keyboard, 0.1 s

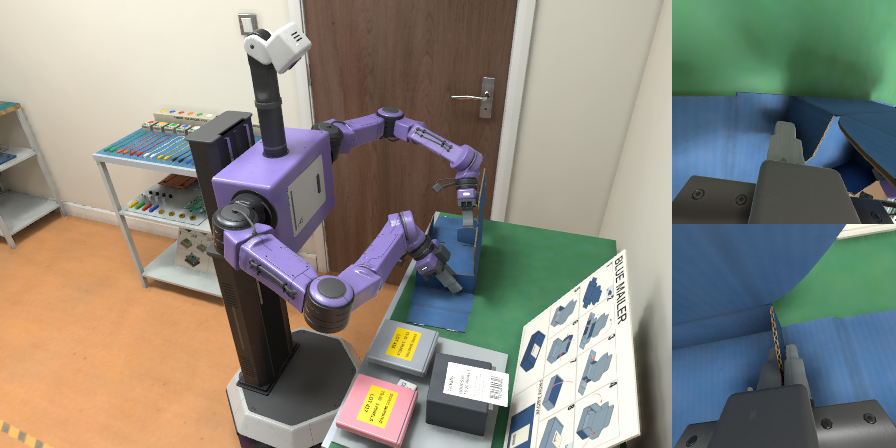R 249 838 958, 63 75 -22, -33 0 -94, 7. L 331 829 1180, -2 83 -56, -28 -55 -79, 0. Base. Camera 1641, -4 55 84, 100 7 0

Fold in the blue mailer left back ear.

R> x7 L> a1 s12 i1 q1 l3
